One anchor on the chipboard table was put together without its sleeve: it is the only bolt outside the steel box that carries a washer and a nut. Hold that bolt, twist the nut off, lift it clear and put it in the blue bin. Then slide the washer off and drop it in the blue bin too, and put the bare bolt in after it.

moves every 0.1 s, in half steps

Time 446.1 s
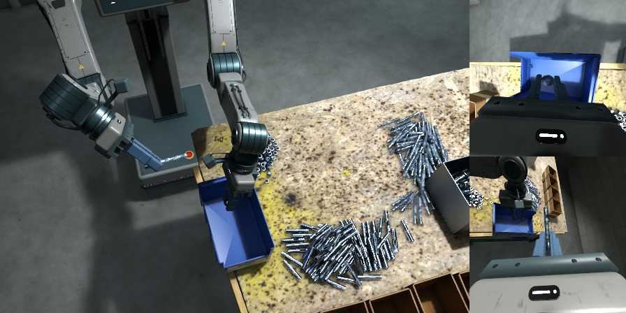C561 R464682347573559466516436425008e406718423 L498745353476590463474531592024e495730455

hold
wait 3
L502496501
hold
hold
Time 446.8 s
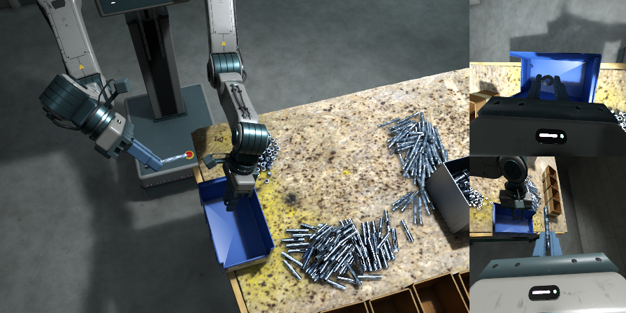C561 R464682347573559466516436425008e406718423 L498745352476590463474531592024e495730455

hold
hold
L497518498
L496540489498500499500
L492572477
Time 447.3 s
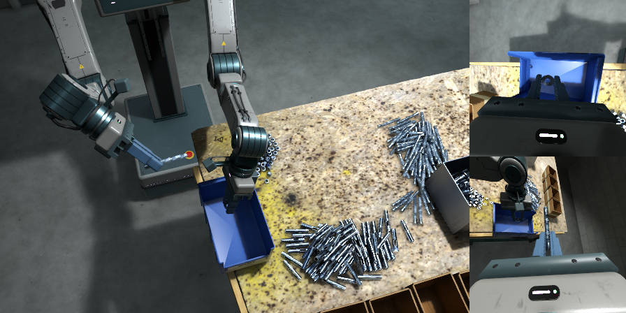C561 R464682347573559466516436425008e406718423 L498749351477590463474531592024e495730455

L491594468
L490608463
L490614460
L492604464
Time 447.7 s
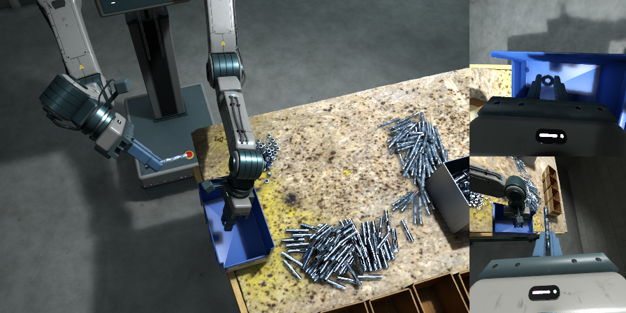C561 R464682347573559466516436425008e406718423 L496766345477590463474531592024e495729455

L493590470
L493570475
L495556484497500500514
L496534489
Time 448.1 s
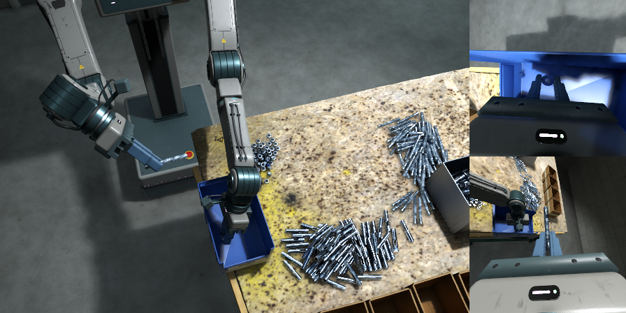C561 R464682347573559466516436425008e406718423 L496777341477590463474531592024e495724452

hold
hold
hold
hold
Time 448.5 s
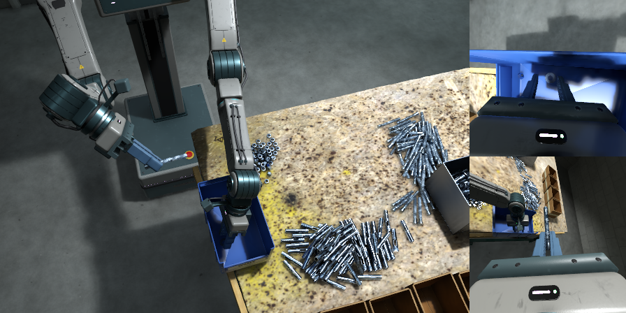C561 R464682347573559466516436425008e406718423 L495780340476590462474532591038e496722451

hold
hold
L502476511
L503452520
L505420534
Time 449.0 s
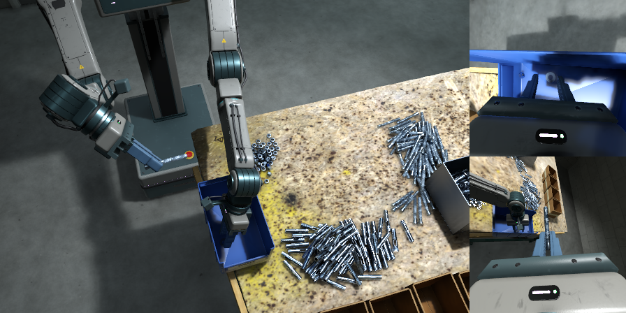C561 R464682347573559466516436425008e406718423 L496777341476590462474532591038e495724452

L506396542
L506378549502500501500
L508368553
L508364553503500500500
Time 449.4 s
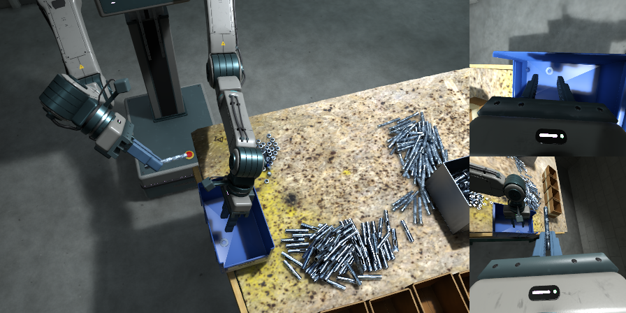C561 R464682347573559466517436425008e406718423 L497760347476590462474532591038e495731455

L508362550503500500494
L503358540500502500500
L497356528496504502500
L489354514493506502500
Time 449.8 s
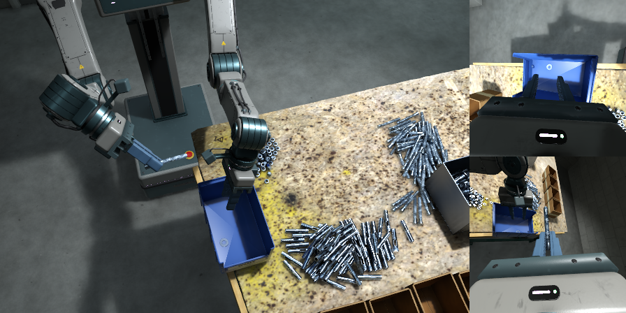C561 R464682347573559466516436425008e406718423 L498738353476589462475532591032e495729454

L484352505490508503500
L480350500489510502500
L476350502486510502500
L474352505486512502500
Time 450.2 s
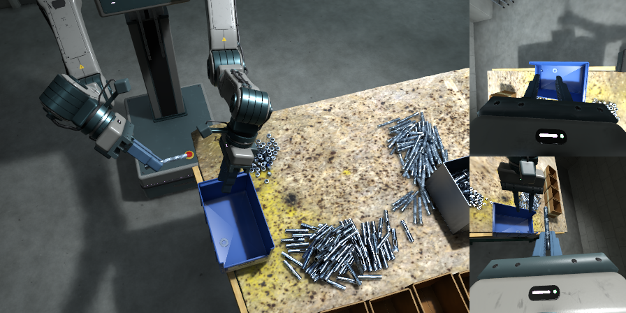C561 R464682347573559466516436425008e406718423 L495715354473587458478537590032e496720449

L472354511486512502500
L469352512483512503500
L467354515480512503500
L461354516476514505500
